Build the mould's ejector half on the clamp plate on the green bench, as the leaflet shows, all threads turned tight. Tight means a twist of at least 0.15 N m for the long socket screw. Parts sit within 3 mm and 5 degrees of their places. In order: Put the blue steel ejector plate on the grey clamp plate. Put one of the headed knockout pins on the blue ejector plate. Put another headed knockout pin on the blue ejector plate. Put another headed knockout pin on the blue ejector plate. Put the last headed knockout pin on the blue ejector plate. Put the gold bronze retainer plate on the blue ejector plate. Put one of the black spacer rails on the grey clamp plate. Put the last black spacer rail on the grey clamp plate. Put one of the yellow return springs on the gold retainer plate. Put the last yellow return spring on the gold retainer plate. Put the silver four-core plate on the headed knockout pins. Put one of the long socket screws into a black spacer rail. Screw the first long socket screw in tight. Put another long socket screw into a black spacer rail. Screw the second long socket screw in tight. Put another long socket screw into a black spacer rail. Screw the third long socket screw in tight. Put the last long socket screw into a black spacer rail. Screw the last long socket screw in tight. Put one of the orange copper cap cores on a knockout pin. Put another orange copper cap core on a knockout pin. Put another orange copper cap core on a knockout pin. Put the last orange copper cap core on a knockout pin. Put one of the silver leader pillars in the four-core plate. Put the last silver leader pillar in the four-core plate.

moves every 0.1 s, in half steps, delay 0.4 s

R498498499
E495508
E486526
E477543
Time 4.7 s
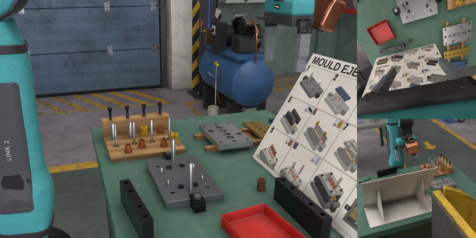C520 R553545443500600500473500596110

E476544
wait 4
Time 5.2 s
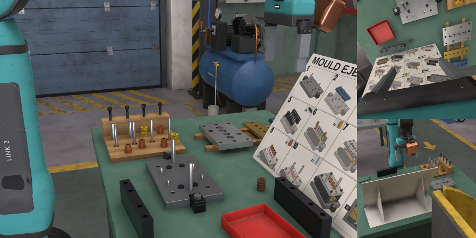C520 R553545443500600500473500596110

hold
hold
hold
R498484501500492500460
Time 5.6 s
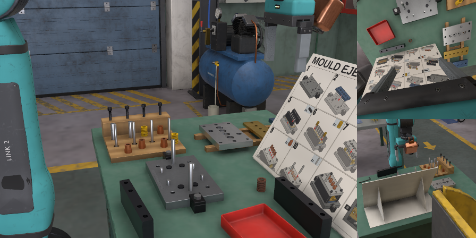C520 R553545443500600500473500596110

R499468504500482500460
R503440511500470500460
R507420523500464500481
R517414550500460500500
R527426576500460500500
R538454599500458500500
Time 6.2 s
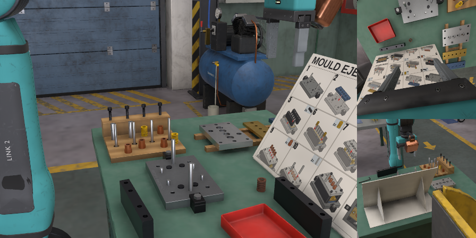C520 R553541443500600500466500594076

R541480612500458500500
R543504616500458500500
R543520618502458501500
R542532616501458501500
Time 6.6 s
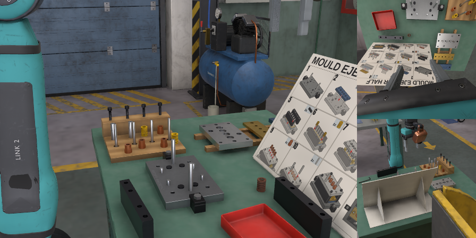C520 R556529450500600500448500585068

R541540613501458501500
R540550607502460499500
R538560603502460499500
R537570595502460499500
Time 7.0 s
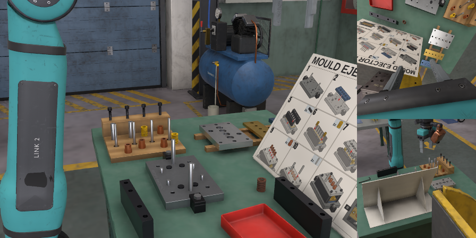C520 R565528473500600499425500566068

R533580589502458499500
R530590579500458500500
R525598570500458500500
R521606560500458500500
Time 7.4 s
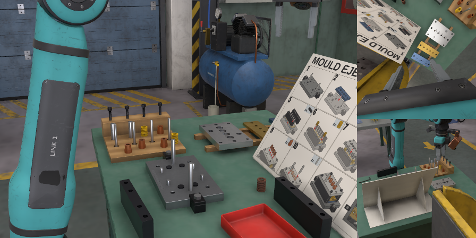C520 R572538492500600499411500546068

R519610551502458500500
R515616538502460500500
R512618531502460500500
R507616522502460500500
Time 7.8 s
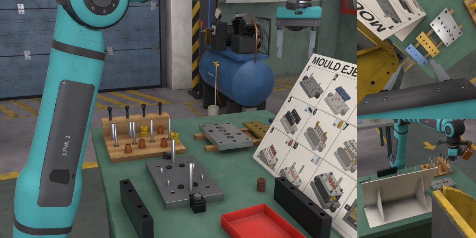C520 R578554506500600499402500521068

R504612516502460500500
R503598508500464500500
R502580502500468500500
R500556500500478500500
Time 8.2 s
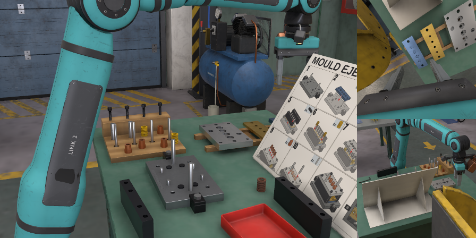C520 R580573513500600499400500499068

R499536498502486500500
hold
R499504498
hold
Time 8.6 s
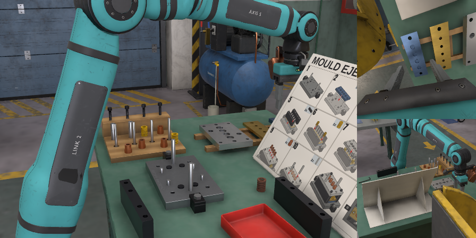C520 R581591515500600499403500477068

hold
hold
hold
hold
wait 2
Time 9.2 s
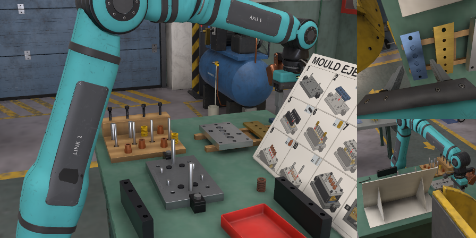C520 R581596515500600500404500471068

R497496497
hold
hold
R499496497
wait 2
R501510498
R503524499
R503544499500502500500
R501554498
R499548498
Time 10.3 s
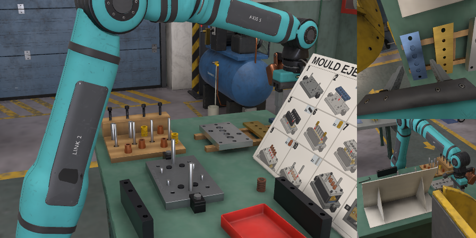C520 R581596515500600500404500471068

R499532498
R499514498
hold
hold
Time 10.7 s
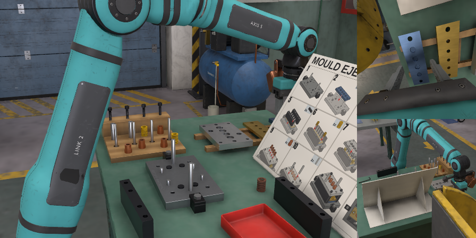C520 R582603515500600500404500472068

R499498498501500498460
R499498498501500498460
R499498498500500500460
R498496499500500500490
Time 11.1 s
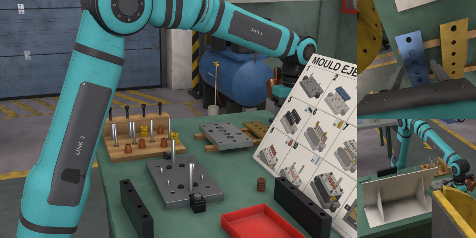C520 R582607515500600500404500472068

R498496499500500500490
R498496499500500500490
hold
hold
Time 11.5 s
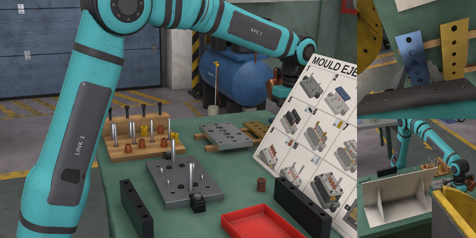C520 R582607515500600500404500472052

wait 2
R499482498
R497466497
R489444495
R474432488
R440432476
R410446465
R385460458
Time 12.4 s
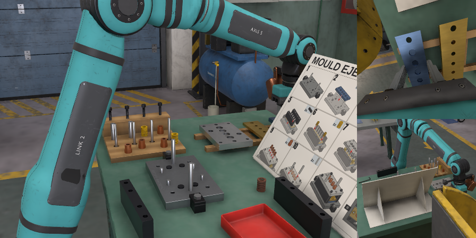C520 R582606515500600500404500472052

R376472453
R375478450
R377478444
R381478437
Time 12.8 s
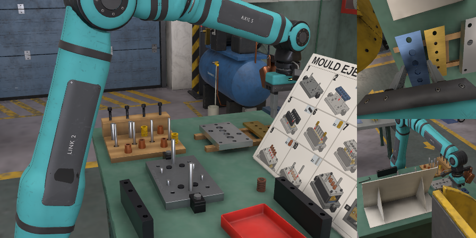C520 R573596512500600500404500472052

R385476430
R392476422
R399476413
R406478403
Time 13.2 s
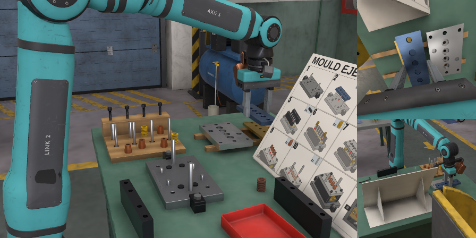C520 R554593505500600500404500472052

R412478396
R420478392
R425478388
R430478385
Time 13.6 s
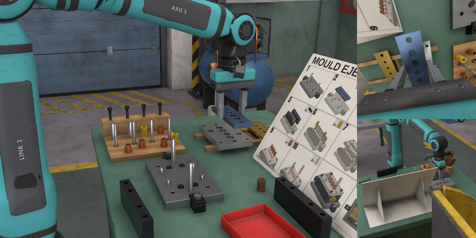C520 R532590491500600500404500472052

R433478382
R436478385
R440482388
R446490402
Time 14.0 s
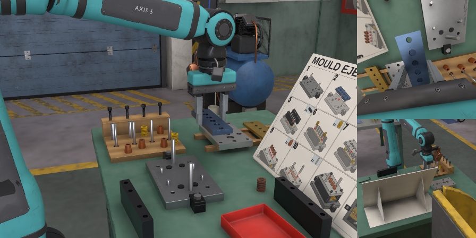C520 R519587475500600500404500472052

R457500420
R472510448
R487514473
R495510490
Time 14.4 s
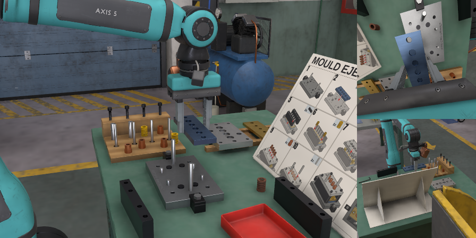C520 R506584452500600501404500471052

hold
hold
hold
hold
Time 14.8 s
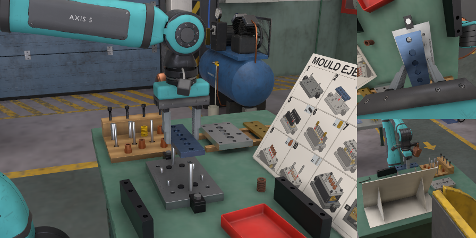C520 R500586441500600500404500472052

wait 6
R499496502
R499500502
R498504499
R498508499
R498508499
R498508499500498500500
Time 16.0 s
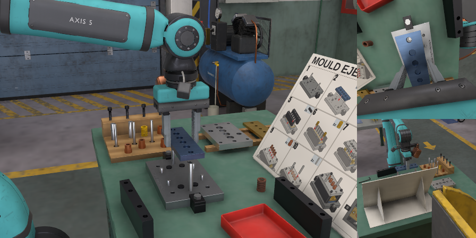C520 R500587441500600500404500472052

R498508499
R498508499
R498508499
R498510499
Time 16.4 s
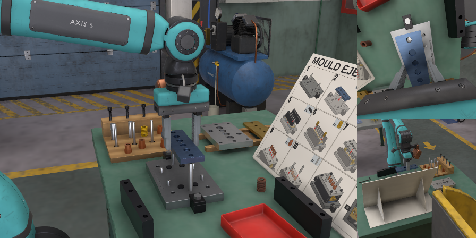C520 R500589441500600500404500472052

R500508500
R500508500
R500508500
R498508499
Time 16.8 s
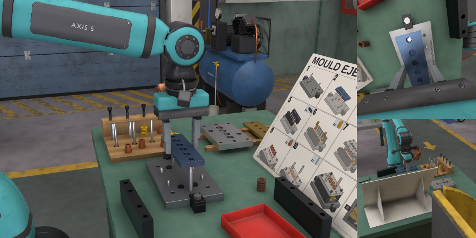C520 R500592441500600500404500471052

R498508499
R498508499
R500508500
R500508500
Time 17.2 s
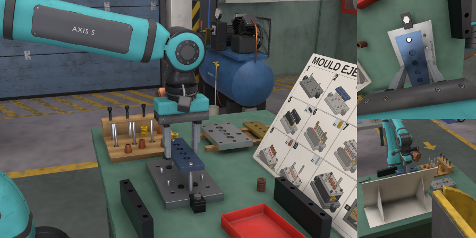C520 R500594441500600500404500471052

R500508500
R499508502
R499508502
R498508499
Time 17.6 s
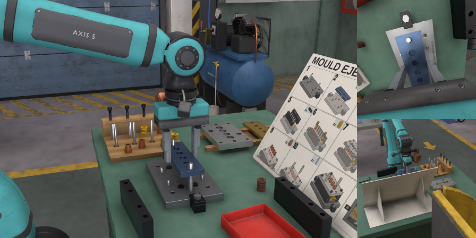C520 R500597441500600500404500471052

R498508499
R498508499
R500508500
R500508500
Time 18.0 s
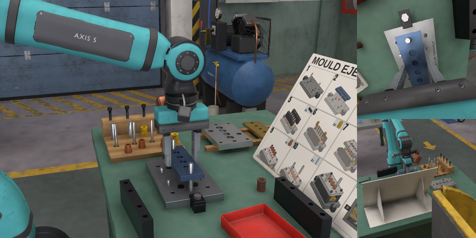C520 R500599441500600500404500471052

R500508500
R498508499
R498508499
R498508499
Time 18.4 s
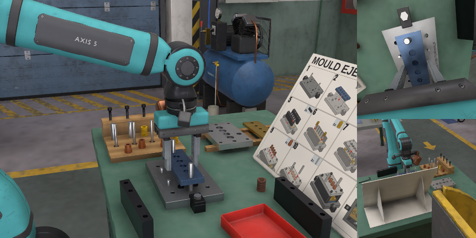C520 R500602441500600500404500471052

R500508500
R500506500
hold
R500500500500500500500
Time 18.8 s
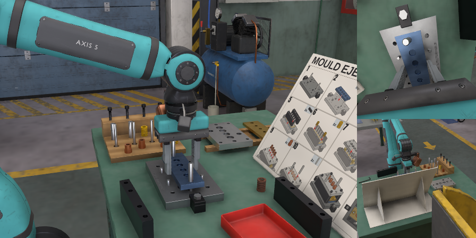C520 R500604441500600500404500471052

hold
hold
R500502500500500500510
R500498500
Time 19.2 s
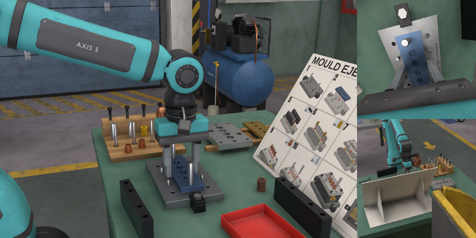C520 R500606441500600500404500471052

hold
hold
hold
hold
hold
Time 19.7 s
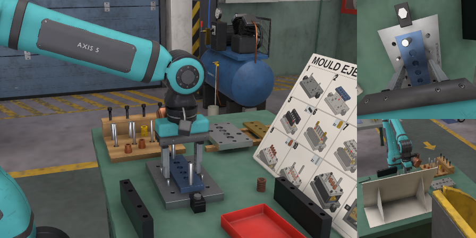C520 R501606441500600500404500471062

hold
R498484501
R497464503
R492434514
R486410527
R477402556
R467412580500500500460
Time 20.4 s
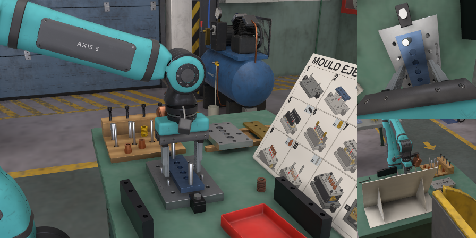C520 R501604441500600500404500471062

R460438603500500500460
R454462616500500500460
R452482623502500501480
R449496627
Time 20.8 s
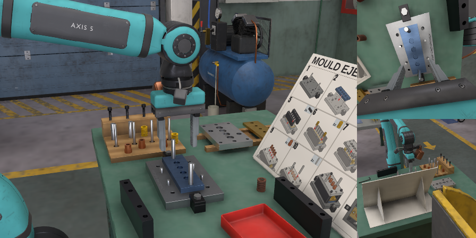C520 R498590447500600500404500471062

R449502627
R451506621
R457512606
R465516588
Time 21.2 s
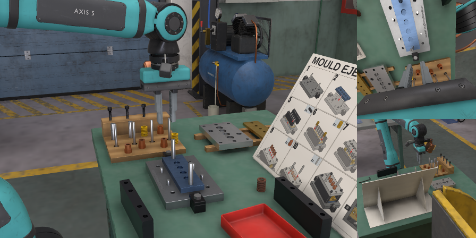C520 R491583465501600499404501471021

R476520558
R486520533
R494516513
hold
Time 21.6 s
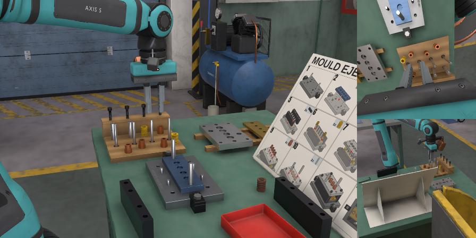C520 R482584488501600499404501471021

R498502499500500500500
hold
hold
hold
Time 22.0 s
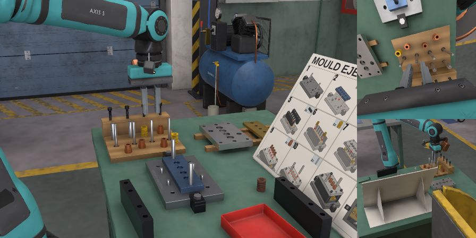C520 R480588494500600500404500471021

hold
R498508499
R498518499
R498530499
R498536499
R496532499
R498522499
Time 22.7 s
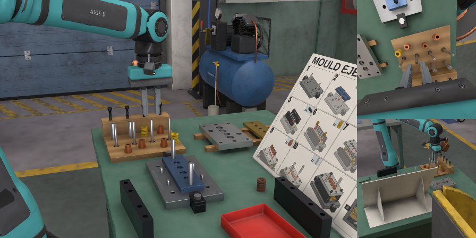C520 R480589494500600500404500471021

R498510499
R498504499
hold
R498498499500500500479
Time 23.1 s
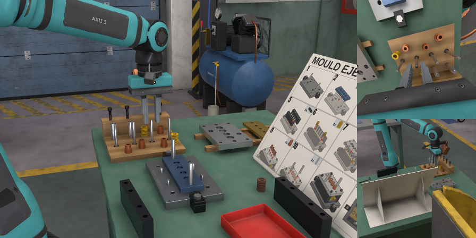C520 R480595494500600500404500471021

hold
hold
hold
hold
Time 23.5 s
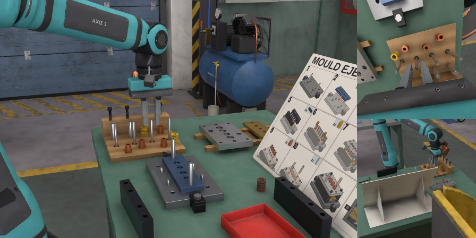C520 R480596494500600500404500471017

hold
R498486499
R499470498
R502446488
R508428473
R519424445
R529432419
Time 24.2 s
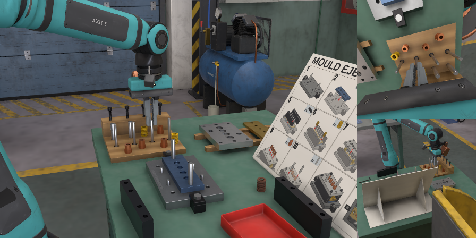C520 R480596494500600500404500471006

R536446396
R541456387
R542462383
R542464383
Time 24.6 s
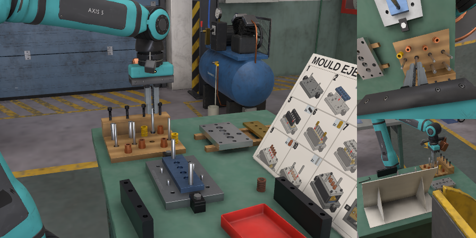C520 R481586491500600500404500471006

R542466383
R542472381
R542484381
R542498381
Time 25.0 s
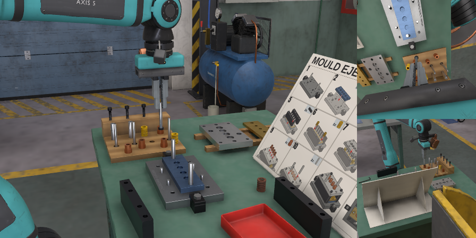C520 R488576471500600501404500471006

R539526391
R533550405
R522566436
R512568462
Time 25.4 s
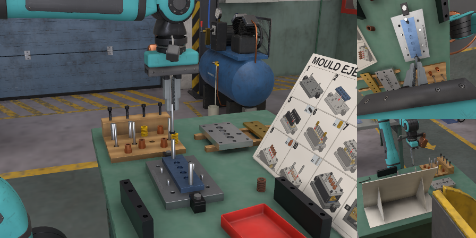C520 R496571451500600501404500471006

R505556483
R502538492
R501518498
hold
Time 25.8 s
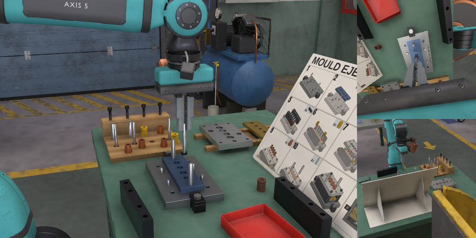C520 R502578434500600501404500471006

hold
hold
hold
hold
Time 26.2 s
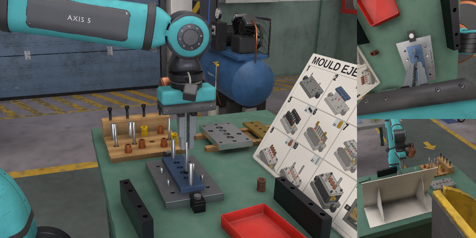C520 R503586432500600500404500471006

hold
R498500499
R498504499
R500508500
R500510500
R500512500
R498512499
R498512499
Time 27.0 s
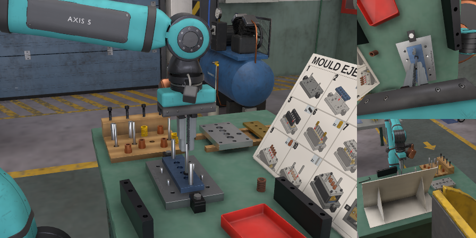C520 R503587432500600500404500471006

R498510499
R498508499
hold
hold
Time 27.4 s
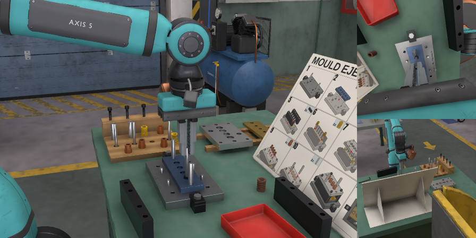C520 R503589432500600500404500471006

R498500499500500500513
R498498499
hold
hold
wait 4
